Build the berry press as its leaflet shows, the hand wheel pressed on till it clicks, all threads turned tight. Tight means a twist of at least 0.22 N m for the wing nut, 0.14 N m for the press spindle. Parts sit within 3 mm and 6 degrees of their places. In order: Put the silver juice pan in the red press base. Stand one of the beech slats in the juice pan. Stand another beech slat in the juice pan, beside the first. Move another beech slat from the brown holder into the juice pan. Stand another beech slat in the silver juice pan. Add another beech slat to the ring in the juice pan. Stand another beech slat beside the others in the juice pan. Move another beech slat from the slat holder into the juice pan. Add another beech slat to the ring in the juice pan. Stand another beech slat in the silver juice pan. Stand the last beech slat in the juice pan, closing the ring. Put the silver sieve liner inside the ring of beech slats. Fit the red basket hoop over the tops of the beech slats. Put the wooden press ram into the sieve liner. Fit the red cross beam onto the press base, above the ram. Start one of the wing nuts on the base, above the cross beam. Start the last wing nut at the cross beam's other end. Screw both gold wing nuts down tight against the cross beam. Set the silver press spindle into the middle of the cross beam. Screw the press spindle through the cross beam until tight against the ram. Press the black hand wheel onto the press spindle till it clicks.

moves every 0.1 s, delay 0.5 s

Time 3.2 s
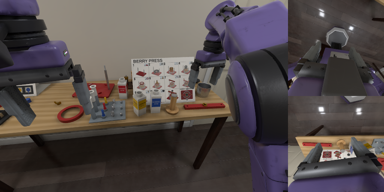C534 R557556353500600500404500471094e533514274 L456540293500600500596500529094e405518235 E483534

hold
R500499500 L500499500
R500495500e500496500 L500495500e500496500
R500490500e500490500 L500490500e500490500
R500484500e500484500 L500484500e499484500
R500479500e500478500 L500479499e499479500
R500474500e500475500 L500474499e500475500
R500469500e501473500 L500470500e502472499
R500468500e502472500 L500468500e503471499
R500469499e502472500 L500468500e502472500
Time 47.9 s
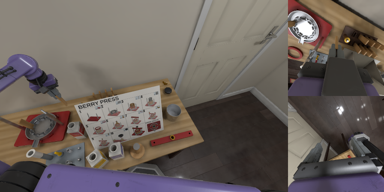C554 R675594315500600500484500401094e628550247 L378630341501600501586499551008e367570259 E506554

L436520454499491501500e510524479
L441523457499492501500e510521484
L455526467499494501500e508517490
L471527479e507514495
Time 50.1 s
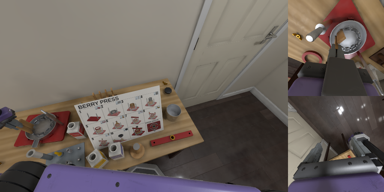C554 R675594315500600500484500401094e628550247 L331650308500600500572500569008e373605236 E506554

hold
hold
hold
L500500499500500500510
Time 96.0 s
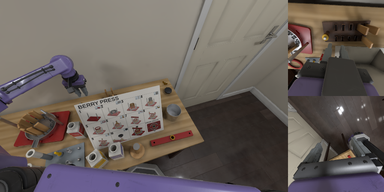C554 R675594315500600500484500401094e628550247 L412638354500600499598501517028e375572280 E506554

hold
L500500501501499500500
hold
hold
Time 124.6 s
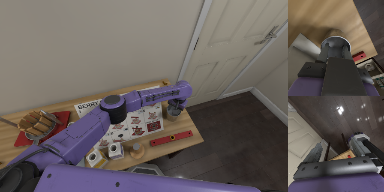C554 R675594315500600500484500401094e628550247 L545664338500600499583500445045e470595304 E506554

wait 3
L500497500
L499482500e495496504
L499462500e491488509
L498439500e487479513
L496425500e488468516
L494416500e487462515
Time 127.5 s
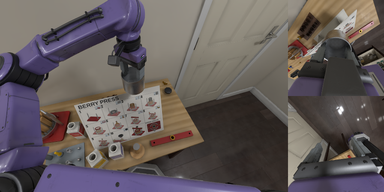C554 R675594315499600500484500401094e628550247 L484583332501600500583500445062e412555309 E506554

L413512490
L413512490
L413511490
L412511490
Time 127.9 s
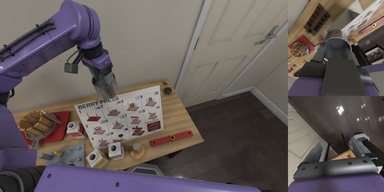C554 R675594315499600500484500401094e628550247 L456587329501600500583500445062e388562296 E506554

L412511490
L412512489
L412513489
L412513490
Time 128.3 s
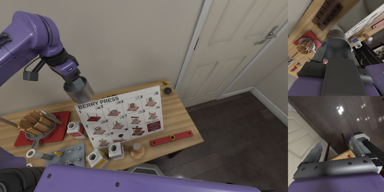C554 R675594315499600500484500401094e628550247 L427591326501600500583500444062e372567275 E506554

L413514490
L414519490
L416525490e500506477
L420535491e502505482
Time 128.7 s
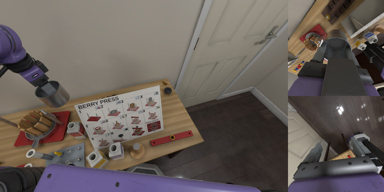C554 R675594315499600500484500401094e628550247 L399595323500600500583500445062e366569254 E506554

L426544491
L438556493
L451564494
L468562496501500501500
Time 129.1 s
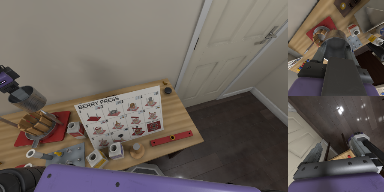C554 R675594315500600500484500401094e628550247 L371600320500600500583499445062e365572242 E506554

L482552497
L492532498
hold
L499504499
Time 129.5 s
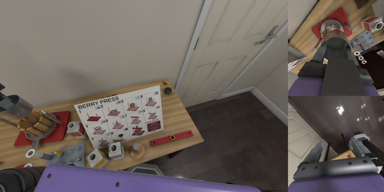C554 R675594315500600500484500401094e628550247 L348614318501600499583499445062e365573238 E506554

hold
hold
L500515500
L500530500
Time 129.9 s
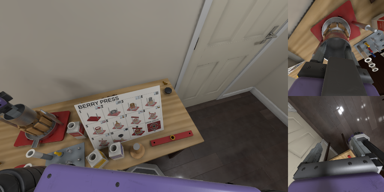C554 R675594315500600500484500401094e628550247 L342630317500600500583500444062e365575236 E506554

L500546500
L499552500
L499549500
L500539499500500500500
L500523499
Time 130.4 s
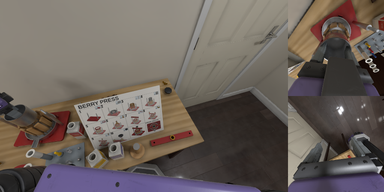C554 R675594315500600500484500401094e628550247 L341632317500600500583500445062e365575236 E506554

hold
hold
hold
L500500500
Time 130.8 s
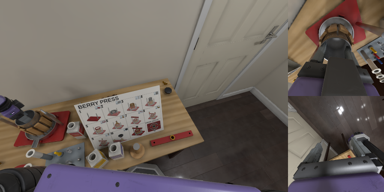C554 R675594315500600500484500401094e628550247 L341648317500600500583500445062e365576238 E506554

hold
L501501500
L501502500
L501503500
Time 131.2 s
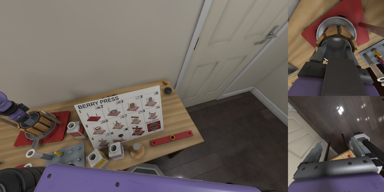C554 R675594315500600500484500401094e628550247 L341654317500600500583500445062e365576240 E506554

L501505501
L500506500
L500507500
L500507499
L500507500
L500506500
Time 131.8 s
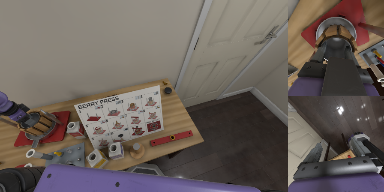C554 R675594315500600500484500401094e628550247 L341654317500600500583500445062e365576240 E506554

L500506500
L500506500
L500505500
hold
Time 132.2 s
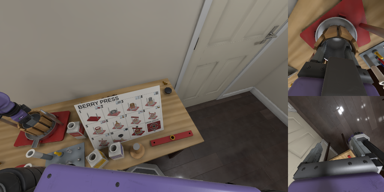C554 R675594315500600500484500401094e628550247 L341657317500600500583500445062e365576241 E506554

L500501500
hold
hold
L500501500500500500490
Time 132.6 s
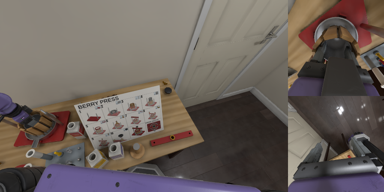C554 R675594315500600500484500401094e628550247 L341659317500600500583500445062e365576241 E506554

hold
hold
hold
L500495500
L500480500
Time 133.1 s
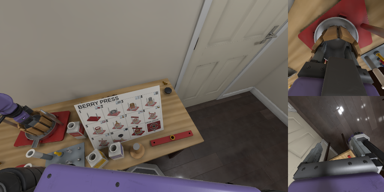C554 R675594315500600500484500401094e628550247 L341660317500600500583500445061e365576242 E506554

L501463498
L501445493
L503441482500499500505
L505455462
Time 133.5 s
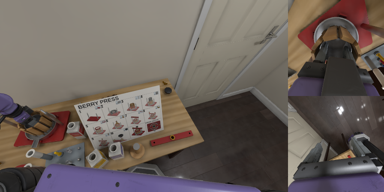C554 R675594315500600500484500401094e628550247 L341660317500600500583500445051e365576242 E506554

L507478443500498500509
L509500430
L509517430499498499500e524510436
L508536444
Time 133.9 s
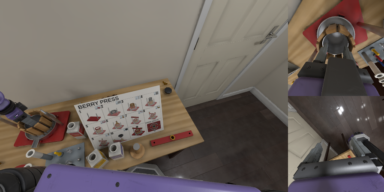C554 R675594315500600500484500401094e628550246 L342648316500600500583500445051e365576238 E506554

L506550461499499499500
L504552480
L502543491500499500500
L500525497
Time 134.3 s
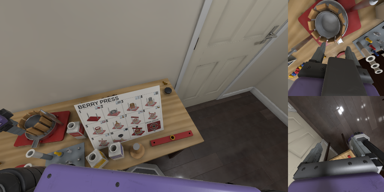C554 R675594315500600500484500401094e628550247 L344640298499600501584501446066e368577221 E506554

L500511498
L500502499
hold
hold
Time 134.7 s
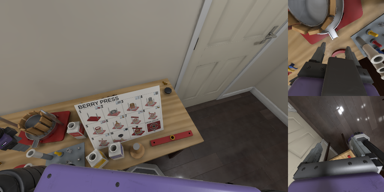C554 R675594315500600500484500401094e628550247 L346655286500600500585500447066e374581209 E506554

hold
B494500501
B481500502
B465500504
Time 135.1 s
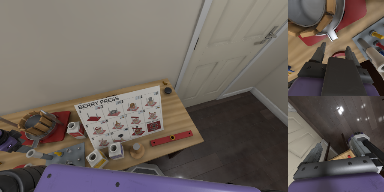C554 R675594315500600500484500401094e628550247 L346660285500600500585500448066e374583209 E506554

B452500506
B445500507
B445500507
B453500506
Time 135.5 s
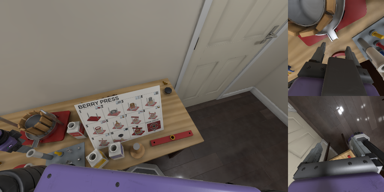C555 R675595315500600500484500401094e628550246 L346660284500600500585500448066e374583209 E506554

B467500505
B484500503
hold
hold
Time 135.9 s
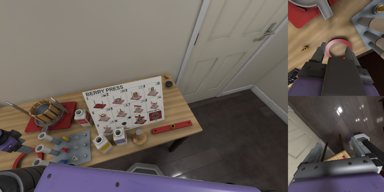C554 R675594315500600500484500401094e628550250 L346660285500600500585500448066e375583213 E506554

hold
hold
hold
hold
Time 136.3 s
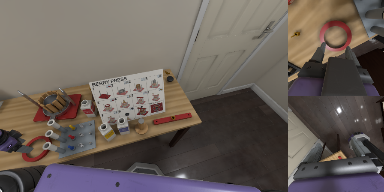C554 R675594315500600501484500401094e628550248 L346660286500600501585500448066e374583211 E506554

hold
hold
L500511502500502500500
L499522502500504500500
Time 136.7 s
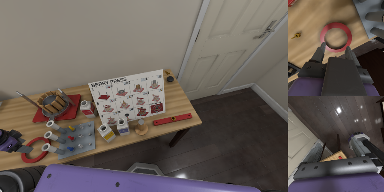C554 R675594315500600500484500401094e628550247 L346660285500600500585500448066e374583209 E506554

L499529502500505500500
L499528502500505500500
L500519501
hold
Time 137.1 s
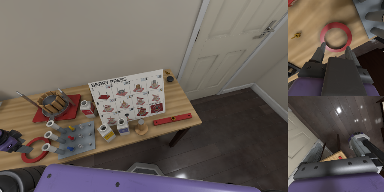C554 R675595315500600500484500401094e628550246 L346660285500600500585500448066e374583209 E506554

hold
L500500499
hold
hold
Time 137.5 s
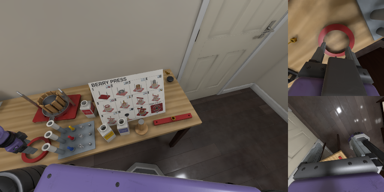C554 R675594315500600500484500401094e628550246 L346669286500600500582500443066e373584212 E506554

L499507499
L500514497e500507503
L500518497
L500516498
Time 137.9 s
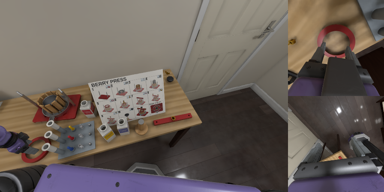C554 R675594315500600500484500401094e628550247 L346670286500600500582500443066e373585213 E506554

L499511500
L500506500
hold
L500501500500500500516
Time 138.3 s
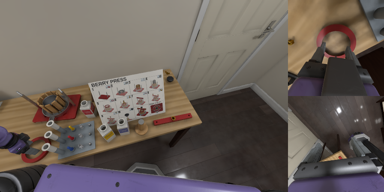C554 R675594315500600500484500401094e628550247 L345673285500600500582500443066e373585213 E506554

L500500500
hold
hold
L500500500
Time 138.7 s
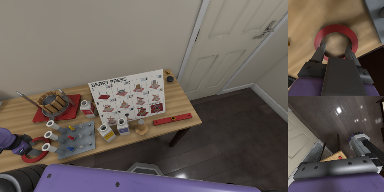C554 R675594315500600500484500401094e628550246 L345676285500600500582500443066e373587214 E506554

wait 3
L500497500
L500484501
L500467503
L500448508e501488493
L501437515500499500500e498486499
L501434528499498500500e493486510
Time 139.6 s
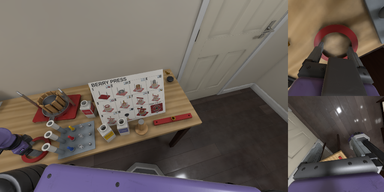C554 R675594315500600500484500401094e628550247 L345676285500600500582500443079e373587214 E506554

L502438541499498500500
L502449555500497500500
L502461565
L502475572500498500500
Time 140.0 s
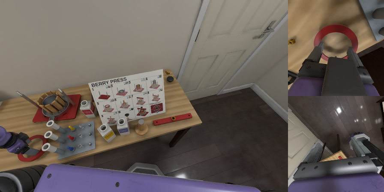C554 R675594315500600500484500401094e628550246 L345668286500600500582500443079e373584212 E506554

L503485576500498500500
L503493578500497500500
L503498579
L503499578501498501500
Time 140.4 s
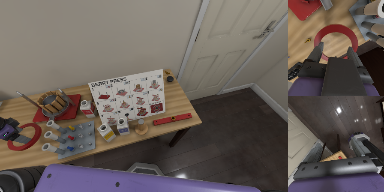C554 R675594315500600500484500401094e628550247 L346647298500600500583500445079e370580218 E506554

L503500574501498501500
L502499562
L502500547
L501499528501499501500
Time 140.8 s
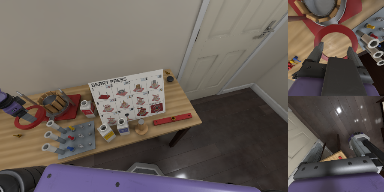C554 R675594315500600500484500401094e628550247 L347641322500600499585499447079e365576241 E506554

hold
L498500503
hold
hold
